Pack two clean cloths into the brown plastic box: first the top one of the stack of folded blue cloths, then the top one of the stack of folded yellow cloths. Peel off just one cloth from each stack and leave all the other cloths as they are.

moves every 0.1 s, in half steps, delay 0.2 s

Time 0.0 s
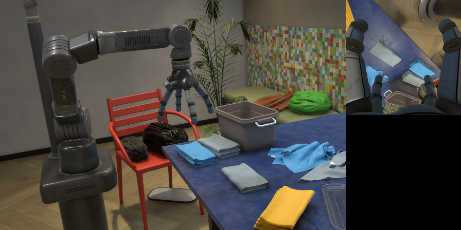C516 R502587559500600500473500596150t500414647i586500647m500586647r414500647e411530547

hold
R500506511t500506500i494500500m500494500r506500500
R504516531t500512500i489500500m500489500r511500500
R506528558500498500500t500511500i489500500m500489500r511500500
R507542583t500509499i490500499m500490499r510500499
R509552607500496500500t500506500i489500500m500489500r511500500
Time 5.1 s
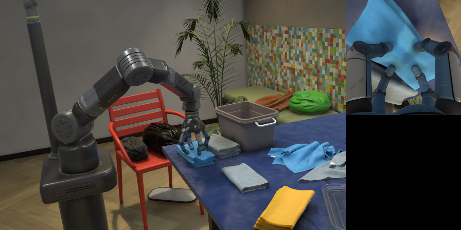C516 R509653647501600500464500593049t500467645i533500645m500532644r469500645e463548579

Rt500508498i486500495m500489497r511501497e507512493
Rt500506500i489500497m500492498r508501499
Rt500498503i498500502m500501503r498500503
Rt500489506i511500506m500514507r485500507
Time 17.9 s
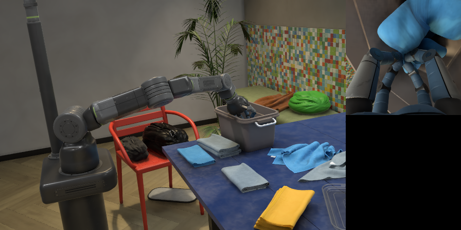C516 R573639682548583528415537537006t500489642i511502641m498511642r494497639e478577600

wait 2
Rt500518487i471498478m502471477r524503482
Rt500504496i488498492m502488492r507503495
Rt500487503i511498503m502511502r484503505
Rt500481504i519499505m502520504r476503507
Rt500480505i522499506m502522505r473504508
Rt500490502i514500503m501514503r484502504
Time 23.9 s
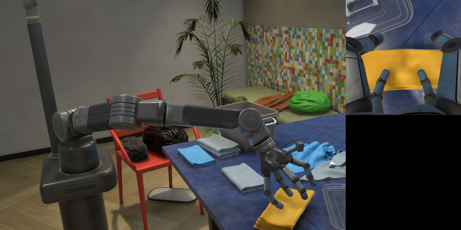C516 R576642511546583469412540475100t500442647i558500647m500558647r443500647e457577540

R500516500
R500516500
R500516500
R500516500
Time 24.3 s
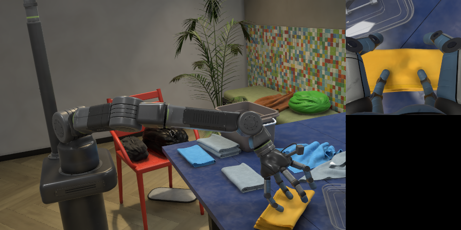C516 R576644511546583469412540475100t500442647i558500647m500558647r443500647e457578539

R500516500
R500518500
R500498500r498501500
Rm498502500
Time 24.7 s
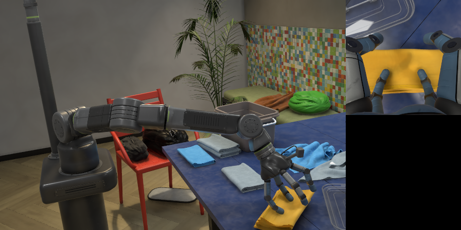C516 R576646511546583469412540474099t500442647i558500647m501557646r444499647e457579539

Rr497501500
Rr497501500
Rm498502500r497501500
hold
R500506500r497501501
R500518500m498502501
R499526501t500501500i499500500m500499500r501501500
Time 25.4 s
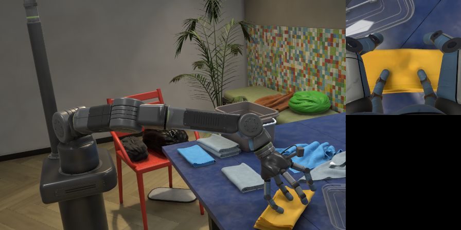C516 R576645511546583469412539475099t500442647i558500647m500557646r443500646e457579539

R497524503t500509499i488500499m500487499r513501499
R497522503t500502500i499500500m499499500r501501500
R496520502t500504500i496500500m498498501r502502501
R496518502499502501500t500510499i487500498m497486499r514503499
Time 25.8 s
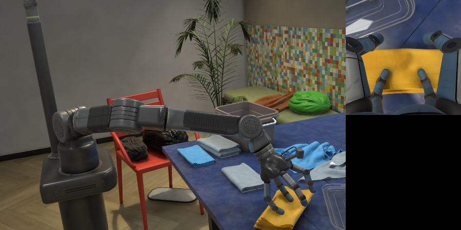C516 R576647511546583469412539475094t500444647i555500647m502554646r447498646e457580539

R496518502t500501500i498500500m496499501r501503501
R497518503500500503500t500504500i496500500m496496501r503504501
R497518503t500505500i493500500m496493500r507504500
R497520503501500501500t500516497i479500495m496481496r519504496
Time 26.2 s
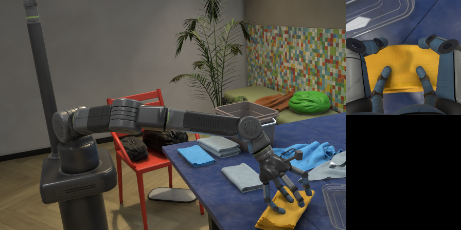C516 R575648511545584469411539475077t500453646i545500646m504546645r456496645e457580539

R496520502t500502500i497500500m495497501r502504501
R496516502t500503501i500500501m495499502r500504502
R496514502500500500500t500503501i496500501m495496501r505504501
R494516503501500501500t500500501i500500501m495502502r498504502
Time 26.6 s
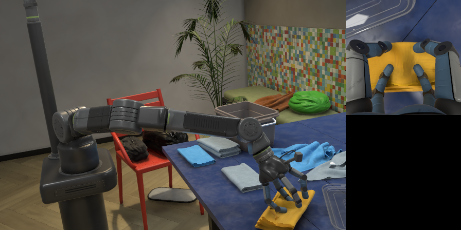C516 R575650512544584469411538475058t500462645i534500644m505535644r465496644e457580539

Rt500503501i499500501m495501502r499505502
R496514502500500503500t500509498i490500497m494490498r510505498
R496514502500500503500t500502500i499500500m494501501r499506501
R496514502t500504500i497500500m494499501r502506501
